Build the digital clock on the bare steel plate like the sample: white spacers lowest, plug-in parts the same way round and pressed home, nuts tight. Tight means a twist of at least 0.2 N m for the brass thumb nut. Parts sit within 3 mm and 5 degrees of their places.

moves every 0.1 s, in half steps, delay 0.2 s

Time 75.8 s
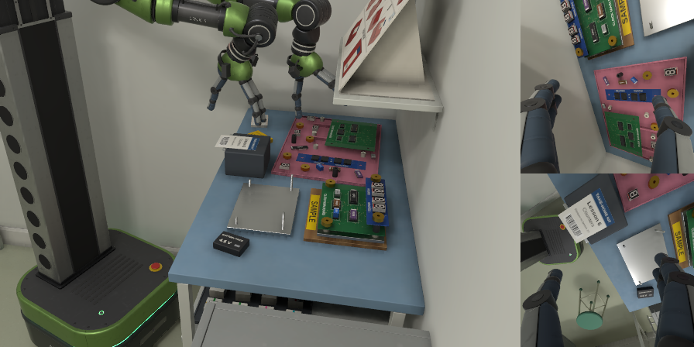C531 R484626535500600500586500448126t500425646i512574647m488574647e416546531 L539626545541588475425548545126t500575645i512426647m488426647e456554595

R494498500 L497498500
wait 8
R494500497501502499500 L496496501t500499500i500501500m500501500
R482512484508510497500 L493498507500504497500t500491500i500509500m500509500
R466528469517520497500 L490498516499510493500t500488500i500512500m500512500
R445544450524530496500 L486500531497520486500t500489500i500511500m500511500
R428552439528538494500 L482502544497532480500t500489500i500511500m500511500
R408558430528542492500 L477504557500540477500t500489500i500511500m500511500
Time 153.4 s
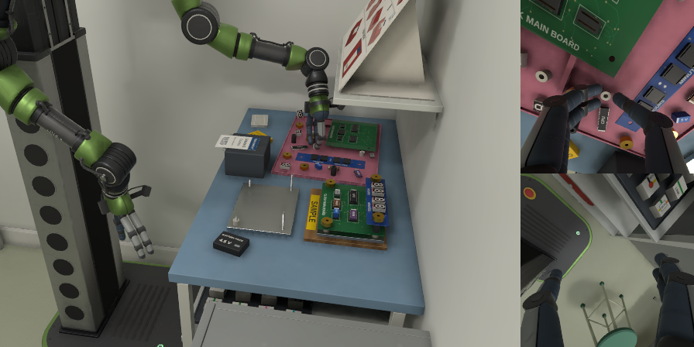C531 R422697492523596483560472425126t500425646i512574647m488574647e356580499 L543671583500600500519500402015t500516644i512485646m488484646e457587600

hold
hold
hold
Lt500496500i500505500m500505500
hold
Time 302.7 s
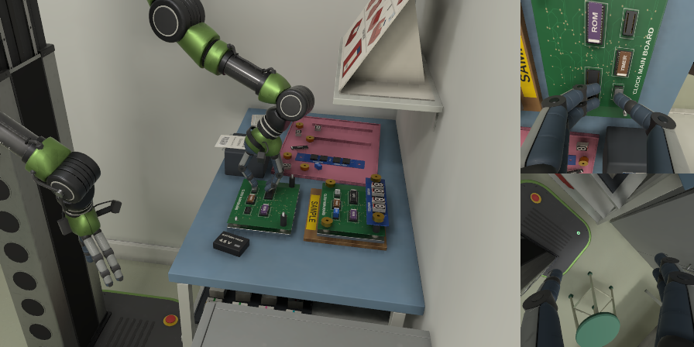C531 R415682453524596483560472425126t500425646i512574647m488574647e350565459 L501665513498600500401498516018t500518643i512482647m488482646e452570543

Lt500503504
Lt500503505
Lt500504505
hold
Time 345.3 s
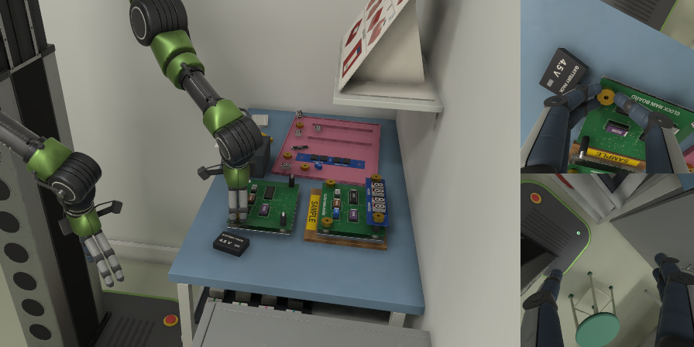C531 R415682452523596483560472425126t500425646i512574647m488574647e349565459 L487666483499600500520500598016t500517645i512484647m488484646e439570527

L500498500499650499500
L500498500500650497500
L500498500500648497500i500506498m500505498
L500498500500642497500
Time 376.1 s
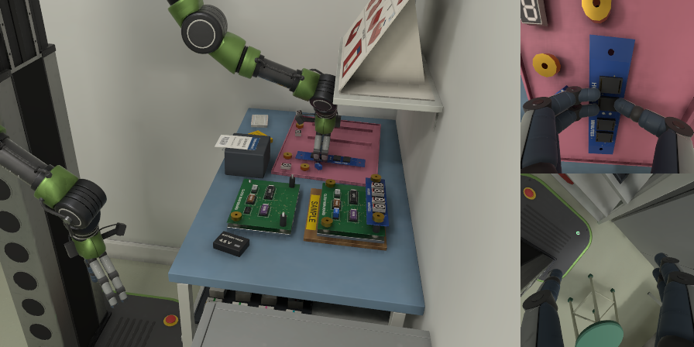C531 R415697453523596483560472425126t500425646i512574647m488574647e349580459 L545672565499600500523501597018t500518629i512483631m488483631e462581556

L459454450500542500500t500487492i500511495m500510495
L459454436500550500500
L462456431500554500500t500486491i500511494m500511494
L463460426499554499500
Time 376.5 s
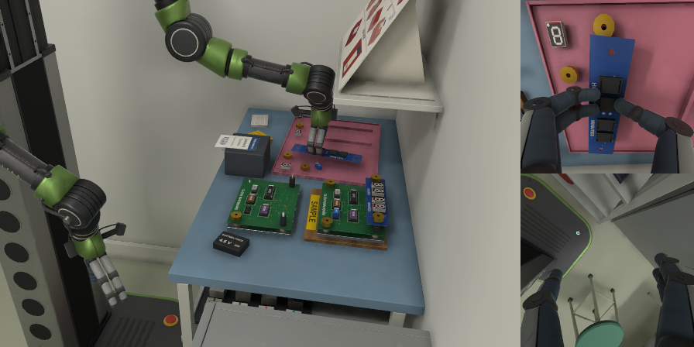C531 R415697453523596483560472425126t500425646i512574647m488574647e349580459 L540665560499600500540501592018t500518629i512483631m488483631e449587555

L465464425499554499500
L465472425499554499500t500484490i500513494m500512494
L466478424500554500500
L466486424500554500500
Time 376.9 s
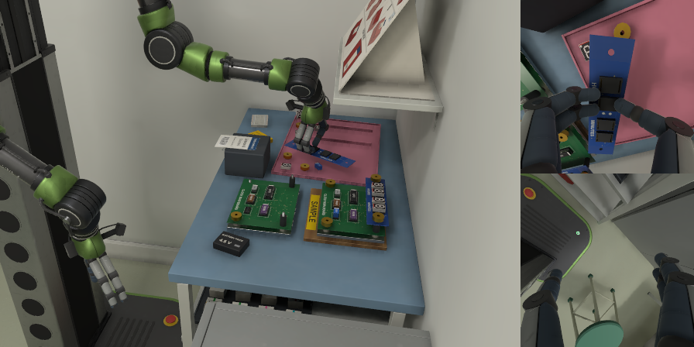C531 R415697453523596483560472425126t500425646i512574647m488574647e350580459 L534658547500600500567500575018t500518629i512483631m488483631e439591554

L468490422500554500500
L468494422497554500500
L468494422497552500500
L466496424497552500500
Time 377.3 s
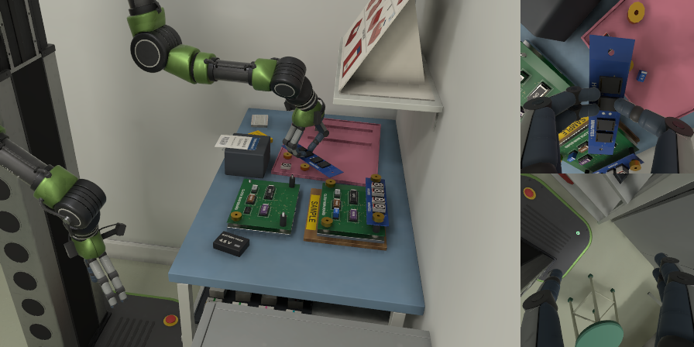C531 R415697453523596483560472425126t500425646i512574647m488574647e350580459 L529656534499600501587500550018t500518629i512483631m488483631e432592554

L466498424500552500500
L469500424500554500500
L469502424500554500500
L472508429497550500500
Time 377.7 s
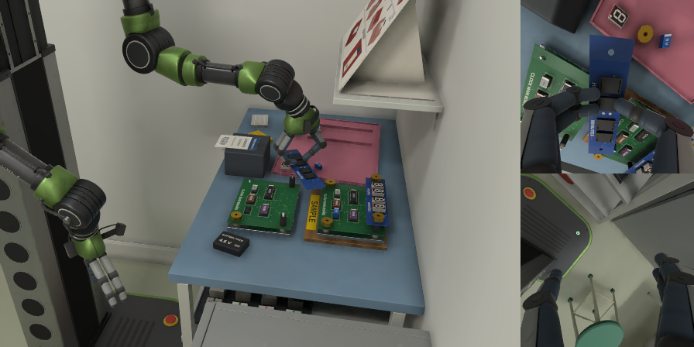C531 R415697453523596483560472425126t500425646i512574647m488574647e350580459 L524655521500600501598500521018t500518629i512483631m488483631e429593554

L478516438497544500500
L483522452497534500500
L490522465500526500500
L494516480
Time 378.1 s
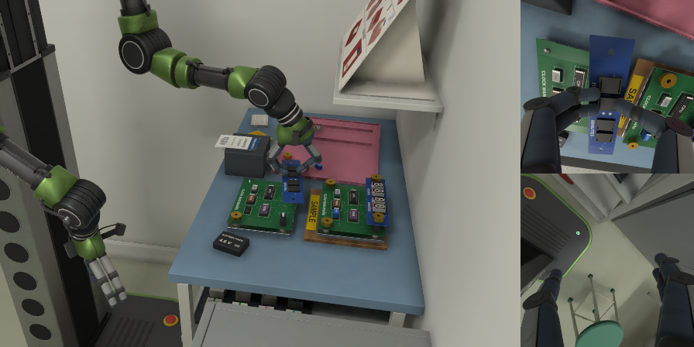C531 R415697453523596483560472425126t500425646i512574647m488574647e350580459 L519657509500600501600500492018t500518629i512483631m488483631e428593553

hold
hold
hold
hold
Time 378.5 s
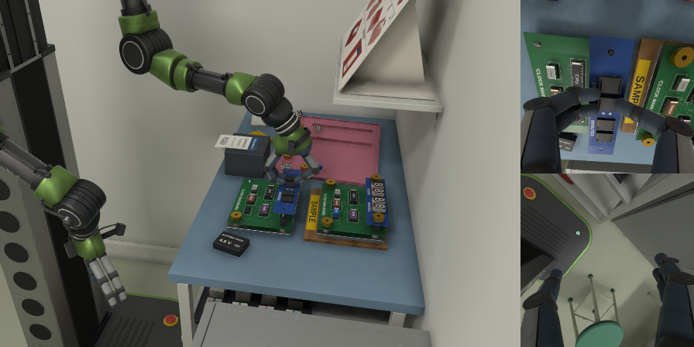C531 R415697453523596483560472425126t500425646i512574647m488574647e350580459 L519660505500600501599500484018t500518629i512483631m488483631e428593552

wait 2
L497502500499500499500
L497504500
L499504501500500497500
L500502500
hold
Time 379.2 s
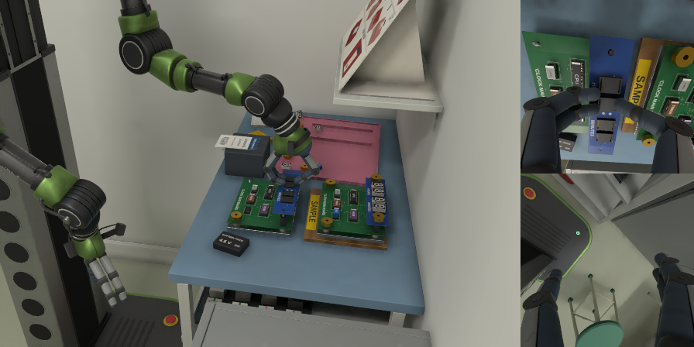C531 R415697453523596483560472425126t500425646i512574647m488574647e350580459 L519660505500600500599500484018t500518629i512483631m488483631e428593552

hold
L499500501
hold
hold
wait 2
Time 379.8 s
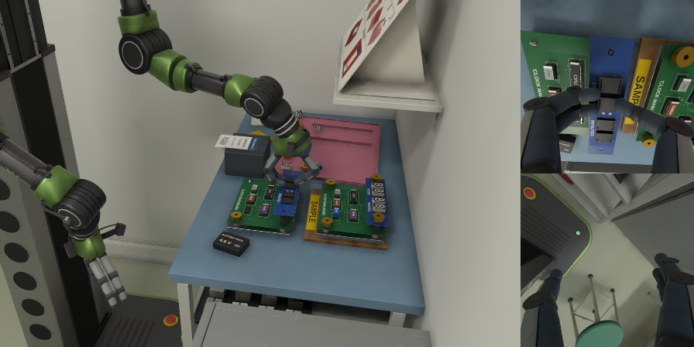C531 R415697453523596483560472425126t500425646i512574647m488574647e350580459 L519661505501600501599499484018t500518629i512483631m488483631e428593552

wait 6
L500502500
hold
L500504500
hold
L497504500
hold
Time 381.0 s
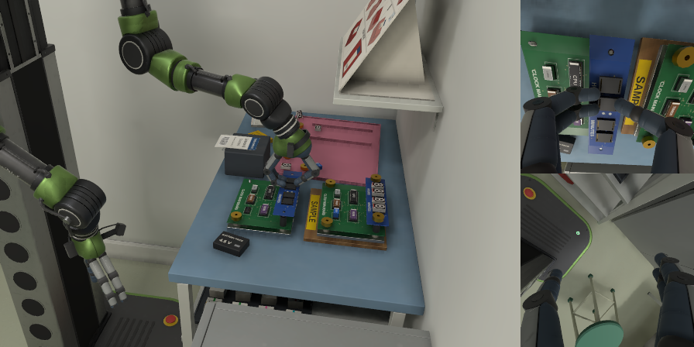C531 R415697453523596483560472425126t500425646i512574647m488574647e350580459 L519661505501600501599499484018t500518629i512483631m488483631e428593552

hold
hold
hold
hold
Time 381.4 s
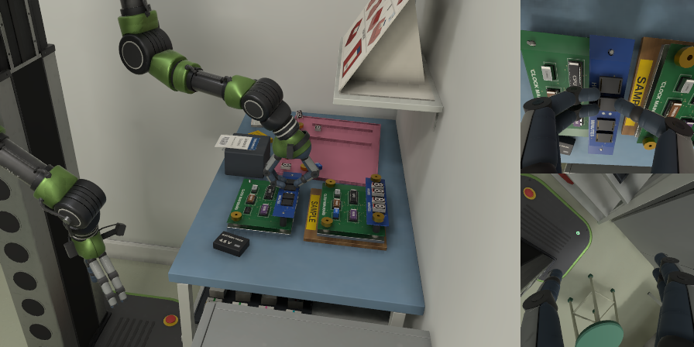C531 R415697453523596483560472425126t500425646i512574647m488574647e350580459 L519662505501600501599499484018t500518629i512483631m488483631e428593552

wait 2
L499502501
L499508501
L499510501
L499508501
L500504500
hold
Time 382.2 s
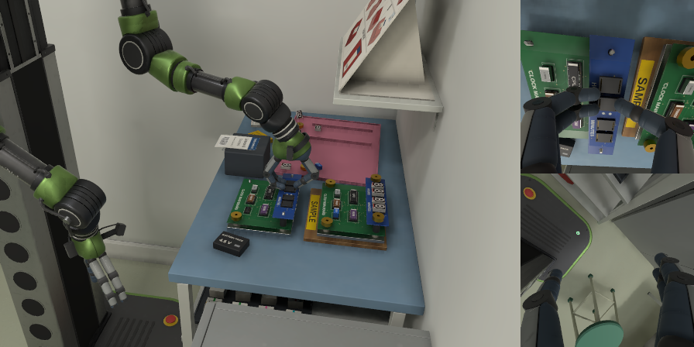C531 R415697453523596483560472425126t500425646i512574647m488574647e350580459 L519664505501600501599499484018t500518629i512483631m488483631e428593552

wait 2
L499500501t500492495i500507497m500507497
Lt500499500i500501500m500501500
L499498501t500502500i500499500m500498500
L499494501t500503500i500497500m500497500
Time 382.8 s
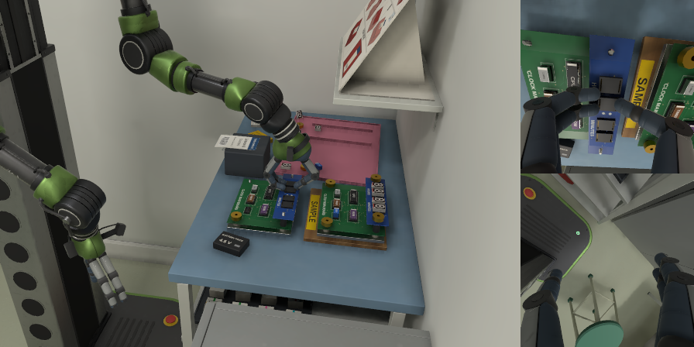C531 R415697453523596483560472425126t500425646i512574647m488574647e350580459 L519664505501600501599499484018t500518629i512483631m488483631e428593552

L499470501t500505500i500495500m500495500
L500450500t500506500i500493500m500494500
L500452500
hold
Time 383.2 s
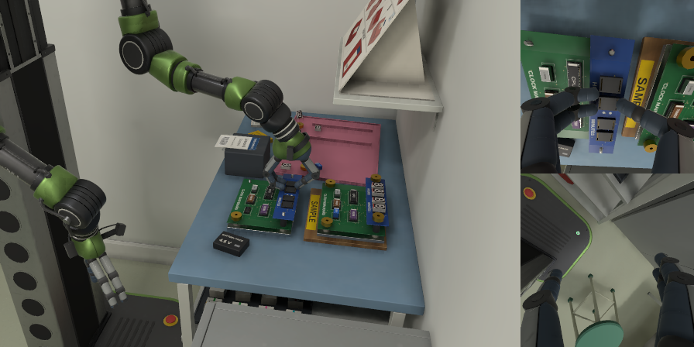C531 R415697453523596483560472425126t500425646i512574647m488574647e350580459 L519661505501600501599499484025t500521629i512480631m488479631e428593552

L497490500
Lt500501501
hold
hold
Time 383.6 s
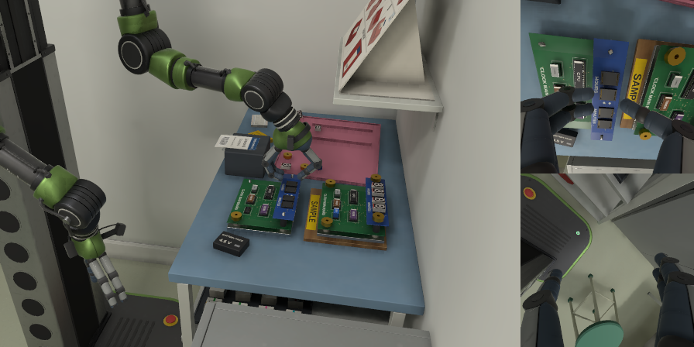C531 R415697453523596483560472425126t500425646i512574647m488574647e350580459 L519656505501600500599499484032t500525629i512475631m488476631e427593553

Lt500502502i500498502m500498502
Lt500513511i500488510m500488510
Lt500531516i500470516m500470516
Lt500541513i500463513m500462513
Lt500534505i500469506m500468506
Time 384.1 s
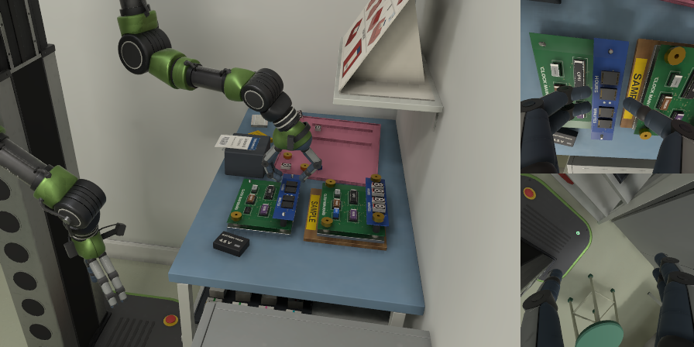C531 R415697453523596483560472425126t500425646i512574647m488574647e350580459 L519656505501600500599499484060t500540641i512462642m488462641e427593553

Li500482500
Lt500509499i500489499m500489499
Li500494499
hold
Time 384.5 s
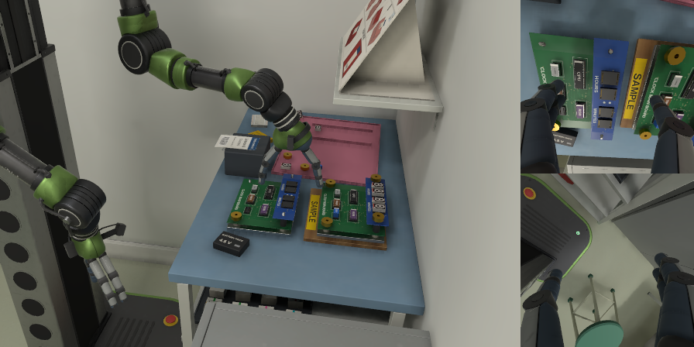C531 R415697453523596483560472425126t500425646i512574647m488574647e350580459 L519656505501600500599499484126t500575646i512428647m488428647e427593553

Lt500491500i500509500m500509500
Lt500487500i500512500m500512500
Li500511499m500511499
Lt500490499i500510499m500510499
Lt500489500i500511500m500511500
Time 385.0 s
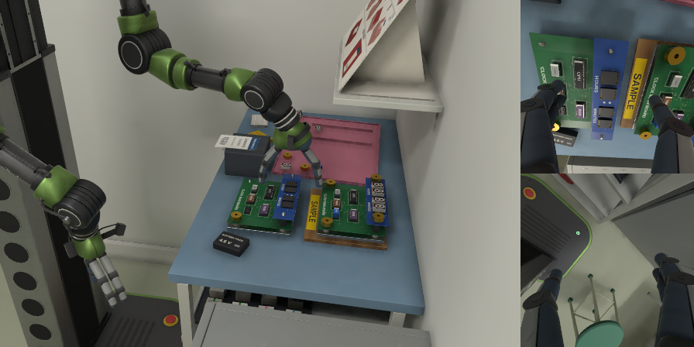C531 R415697453523596483560472425126t500425646i512574647m488574647e350580459 L519656505501600500599499484112t500565646i512436647m488436647e427593553

Lt500489500i500512500m500512500
Lt500489500i500512500m500512500
Lt500489500i500512500m500512500
Lt500489500i500512500m500512500
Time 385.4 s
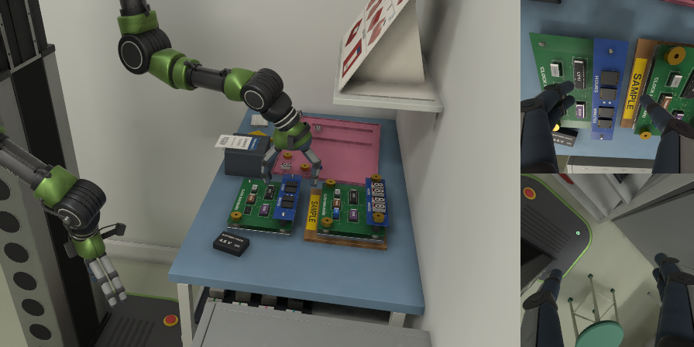C531 R415697453523596483560472425126t500425646i512574647m488574647e350580459 L519656505501600500599499484086t500553646i512450647m488449647e427593553

Lt500489500i500512500m500512500
Lt500488500i500512500m500512500
Lt500488500i500512500m500512500
Lt500488500i500511500m500511500
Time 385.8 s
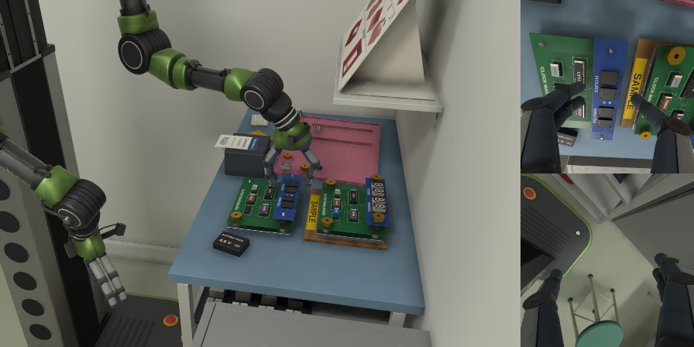C531 R415697453523596483560472425126t500425646i512574647m488574647e350580459 L519656505501600500599499484055t500538646i512465647m488465647e427593553

Lt500496499i500503500m500503500
Lt500488497i500509498m500509498
Lt500496499i500502499m500502499
Lt500488497i500509498m500509498
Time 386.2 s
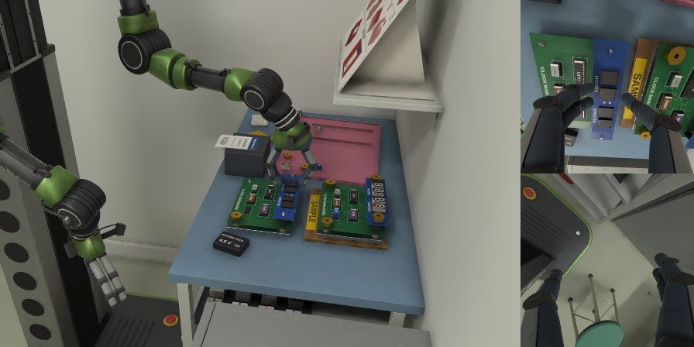C531 R415697453523596483560472425126t500425646i512574647m488574647e350580459 L519656505501600500599499484037t500528645i512474647m488474647e427593553

Lt500502501i500499501m500498501
Lt500494499i500505500m500505500
Lt500505502i500497501m500497501
hold
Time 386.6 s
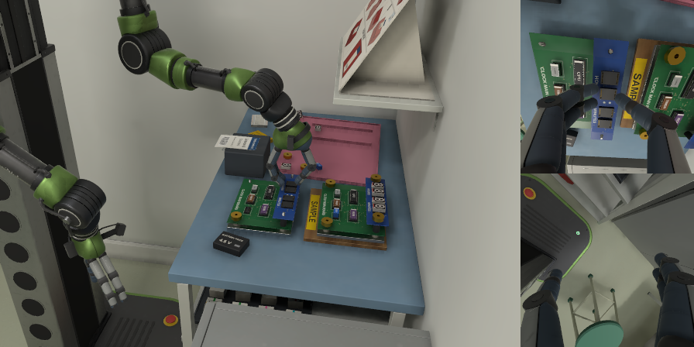C531 R415697453523596483560472425126t500425646i512574647m488574647e350580459 L519656505501600500599499484024t500520644i512479646m488479646e427593553

hold
L501476510500492500500
L506458525500480500500
L518460564500448500500
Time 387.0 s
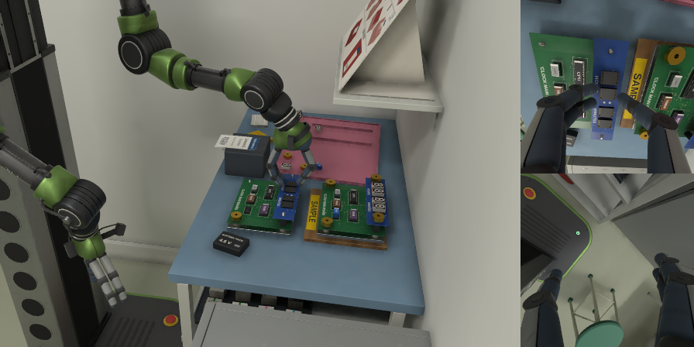C531 R415697453523596483560472425126t500425646i512574647m488574647e350580459 L519656505501600501599499484029t500524645i512477646m488477646e427593553

L528478602499416501500
L535500629499392501500
L539512639499382501500
L539524639500380500500
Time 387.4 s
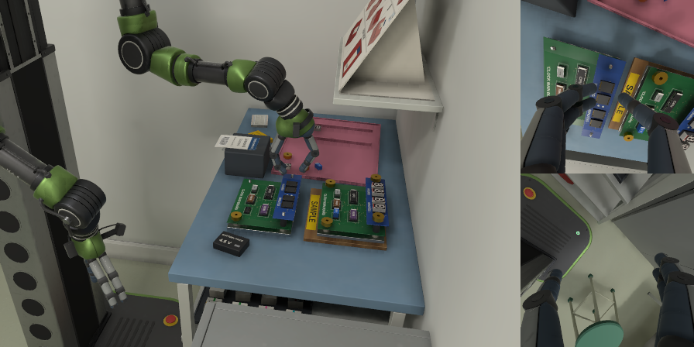C531 R415697453523596483560472425126t500425646i512574647m488574647e350580459 L522651516500600500599500516030t500524645i512477646m488477646e428593554

L538532632500380500500
L532544612503390500500
L527554589503402500500
L520554562503422500500
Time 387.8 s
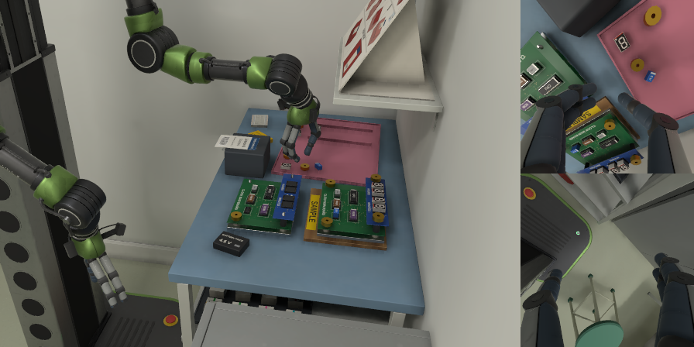C531 R415697453523596483560472425126t500425646i512574647m488574647e350580459 L528655539500600498566501575030t500524645i512477646m488477646e437591554

L513546541503442500500
L506528523503466500500
hold
hold
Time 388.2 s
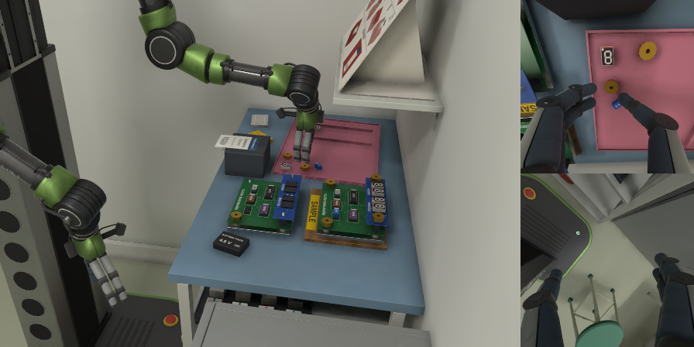C531 R415697453523596483560472425126t500425646i512574647m488574647e350580459 L532664550500600499527501596030t500524645i512477646m488477646e446589553

hold
L497498500500500500500
hold
hold
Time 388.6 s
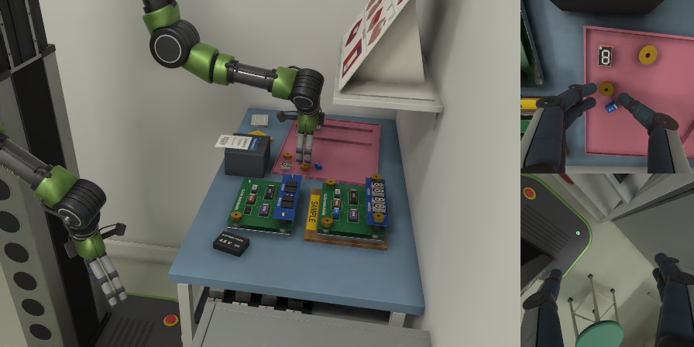C531 R415697453523596483560472425126t500425646i512574647m488574647e350580459 L532665550500600500523500597030t500524645i512477646m488477646e446588553

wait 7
L500510500
L499518501
L499528501
L497530500
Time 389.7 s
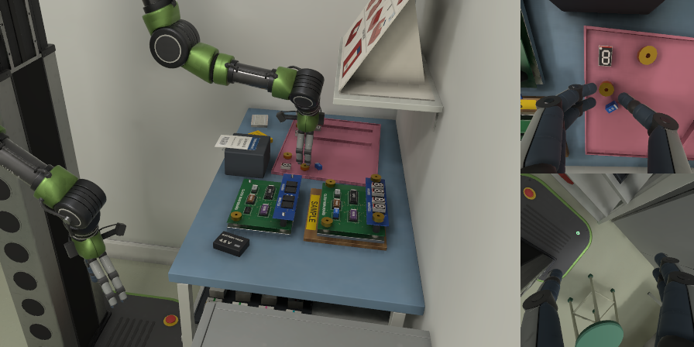C531 R415697453523596483560472425126t500425646i512574647m488574647e350580459 L532666550500600500523500597030t500524645i512477646m488477646e447588553

L497528500
L499520499
L500510500
hold
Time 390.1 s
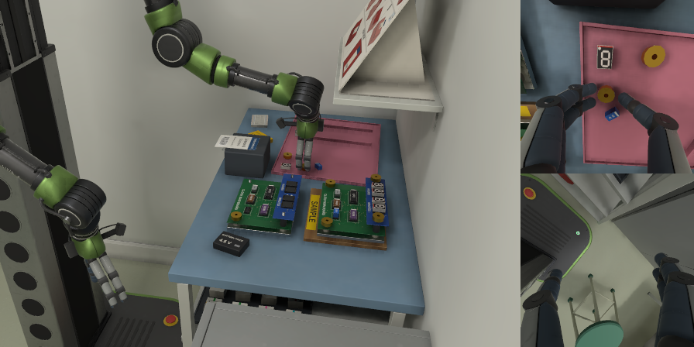C531 R415697453523596483560472425126t500425646i512574647m488574647e350580459 L532671550500600500523500597030t500524645i512477646m488477646e448588552

hold
hold
Lt500495500i500504500m500504500
hold
Lt500495500i500504500m500504500
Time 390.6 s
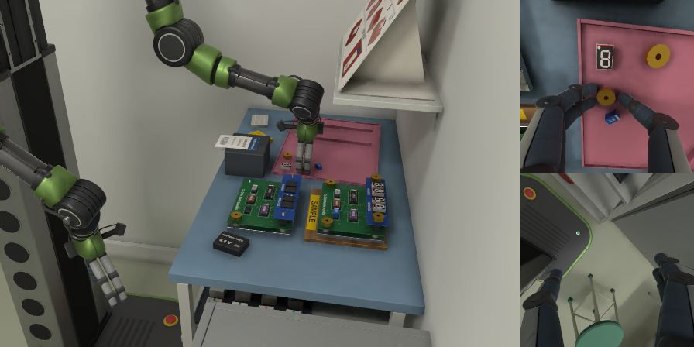C531 R415697453523596483560472425126t500425646i512574647m488574647e350580459 L532672550500600500523500597028t500523645i512478646m488477646e449587552

Lt500495500i500504500m500504500
Lt500495500i500504500m500504500
Lt500499500i500504500m500504500
Lt500498499i500501500m500501500
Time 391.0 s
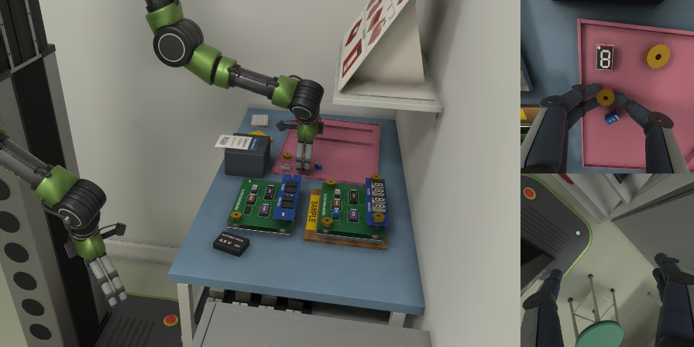C531 R415697453523596483560472425126t500425646i512574647m488574647e350580459 L532672550500600500523500597018t500518646i512482646m488482646e449587552

Lt500494498i500504499m500503499
Lt500489496i500506498m500505498
Lt500489495i500508497m500507497
Lt500489496i500509497m500508497
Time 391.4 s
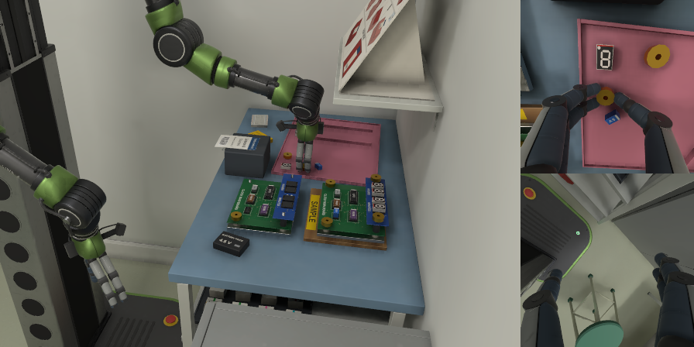C531 R415697453523596483560472425126t500425646i512574647m488574647e350580459 L532672550500600500523500597016t500516645i512482647m488483646e449587552

Lt500491497
hold
hold
hold
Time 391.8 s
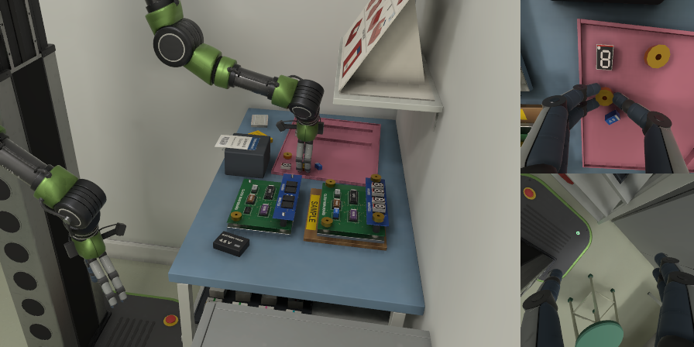C531 R415697453523596483560472425126t500425646i512574647m488574647e350580459 L532672550500600500523500597015t500515645i512483647m488483646e449587552

hold
L497498500
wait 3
L497474494
L494452483500502500500
L490430450500506500500
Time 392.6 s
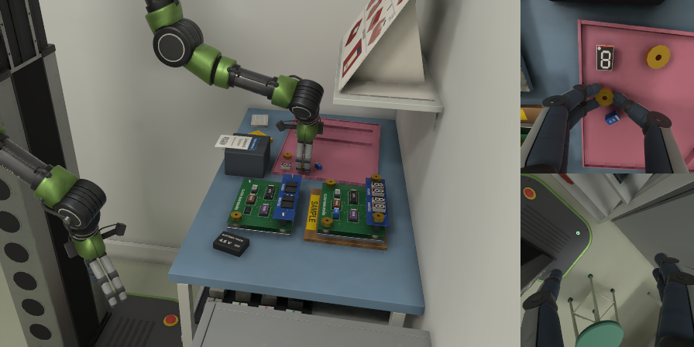C531 R415697453523596483560472425126t500425646i512574647m488574647e350580459 L532671550500600500523500597015t500515645i512483647m488483646e448588552

L482424417499510501500
L476428385499514501500
L472438370499516501500
L471456363500518500500
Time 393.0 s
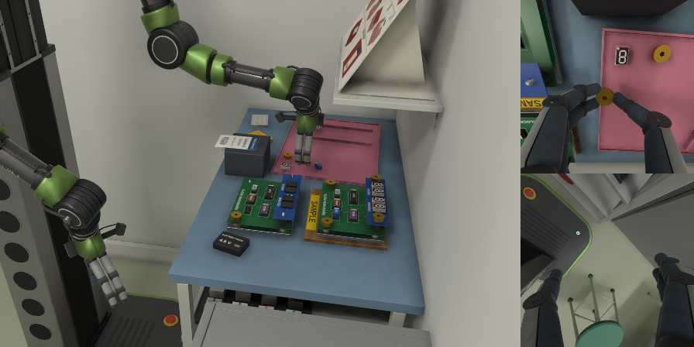C531 R415697453523596483560472425126t500425646i512574647m488574647e350580459 L529658536500600500529500596015t500515645i512483647m488483646e445589550

L468472360500518500500
L466488359500518500500
L465496357499518501500i500510496
L465502357499516501500
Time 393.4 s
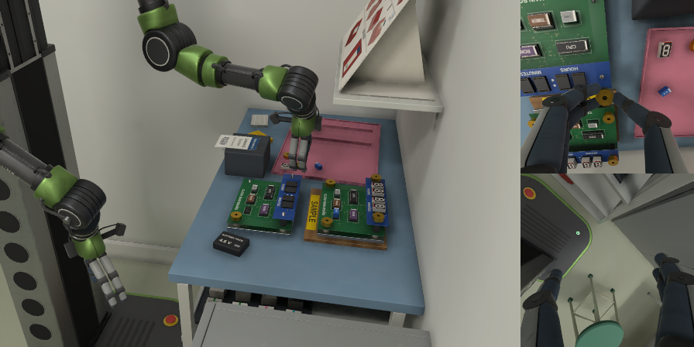C531 R415697453523596483560472425126t500425646i512574647m488574647e350580459 L524653512500600500539500592015t500515645i512483647m488483646e445587542

L464504358499516501500
L466506370500516500500
L469506384499514499500
L476508408499512499500
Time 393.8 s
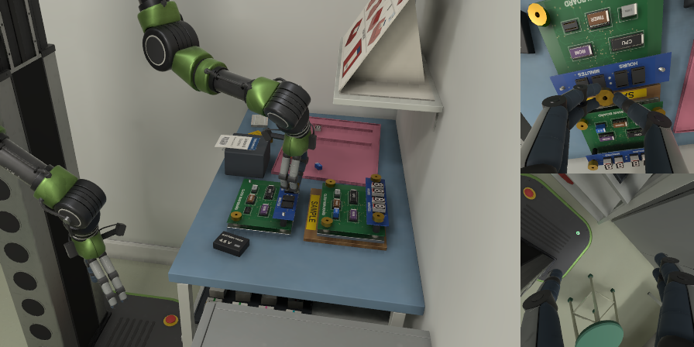C531 R415697452523596483560472425126t500425646i512574647m488574647e350580459 L519654491500600501546500589015t500516645i512483646m488483646e448583531

L482506433497508500500
L490504462
hold
hold
